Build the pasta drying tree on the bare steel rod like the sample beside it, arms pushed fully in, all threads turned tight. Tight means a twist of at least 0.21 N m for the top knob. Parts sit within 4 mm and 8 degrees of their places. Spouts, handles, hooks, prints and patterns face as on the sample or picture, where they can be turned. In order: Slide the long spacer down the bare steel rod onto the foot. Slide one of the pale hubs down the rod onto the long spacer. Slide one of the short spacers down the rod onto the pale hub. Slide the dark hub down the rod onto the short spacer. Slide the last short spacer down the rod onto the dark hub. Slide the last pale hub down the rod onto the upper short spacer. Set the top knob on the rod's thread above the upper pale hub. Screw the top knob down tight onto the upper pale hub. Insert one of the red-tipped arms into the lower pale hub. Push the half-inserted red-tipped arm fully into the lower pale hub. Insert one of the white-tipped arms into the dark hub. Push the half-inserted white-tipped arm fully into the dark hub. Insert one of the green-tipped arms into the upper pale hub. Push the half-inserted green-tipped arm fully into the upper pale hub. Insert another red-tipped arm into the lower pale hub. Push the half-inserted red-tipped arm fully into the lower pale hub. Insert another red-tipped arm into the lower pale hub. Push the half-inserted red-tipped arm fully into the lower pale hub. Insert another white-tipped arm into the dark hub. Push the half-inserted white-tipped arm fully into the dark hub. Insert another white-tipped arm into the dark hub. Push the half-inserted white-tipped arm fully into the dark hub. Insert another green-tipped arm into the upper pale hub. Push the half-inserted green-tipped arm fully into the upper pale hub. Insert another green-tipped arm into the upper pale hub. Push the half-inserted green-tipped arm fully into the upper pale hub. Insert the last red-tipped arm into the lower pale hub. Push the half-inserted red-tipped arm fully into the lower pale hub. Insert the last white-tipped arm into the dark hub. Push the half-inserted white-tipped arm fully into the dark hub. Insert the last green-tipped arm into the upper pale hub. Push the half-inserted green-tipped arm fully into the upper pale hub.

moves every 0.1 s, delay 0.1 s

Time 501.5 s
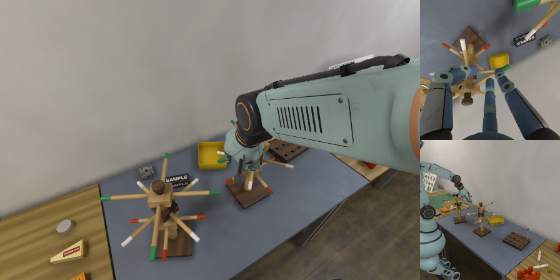C542 R518598347494591541427468561028t500468646i513512656m485508656e545504246 E471542

R500489527509514509500
R501491528509514509500
R502492530509514509500
R503494532509514510500
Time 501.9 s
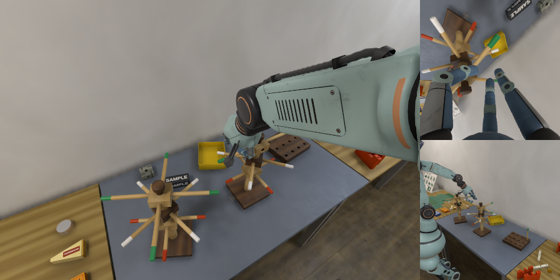C542 R518593360493583555447451569028t500468646i513512656m485508656e544503249 E471542

R504496532509513510500
R506496533509513511500
R508497533509513511500
R511499533508513512500
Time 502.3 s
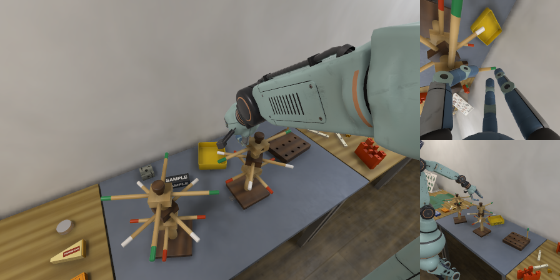C542 R520591374493574566470435570028t500468646i513512656m485508656e541503257 E471542

R513500533508512513500
R516501533508511513500
R519501532507511512500
R521502529506510512500
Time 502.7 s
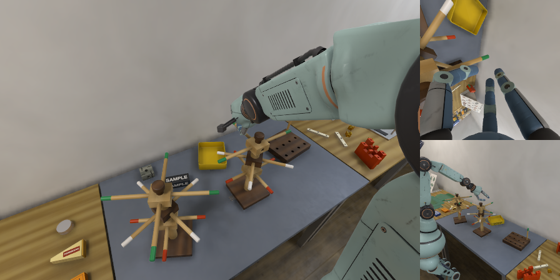C542 R525591389493565576496424565028t500468646i513512656m485508656e539504267 E471542

R521504525505508512500
R522505523504506512500
R527506525504507514500
R533508528504508516500
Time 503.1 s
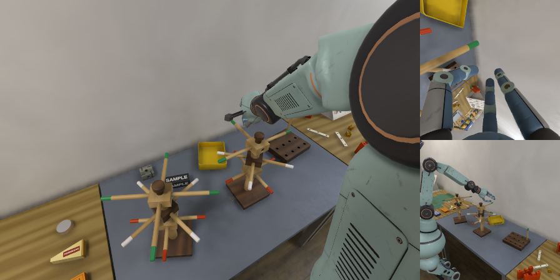C542 R533592400492558581517421558028t500468646i513512656m485508656e538506278 E471542

R537510529505508517500
R539512528504507517500
R541513526504506517500
R542515525504506518500
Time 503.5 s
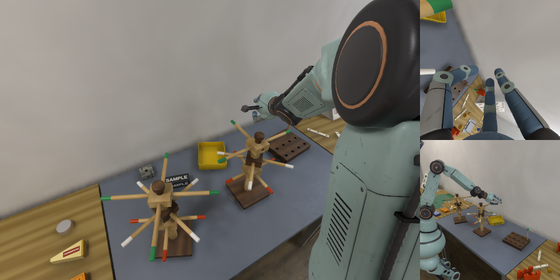C542 R548597413488551585543425551028t500468646i513512656m485508656e543511292 E471542

R543516524504505518500
R543517523504505518500
R542519522503504518500
R542520520503504518500
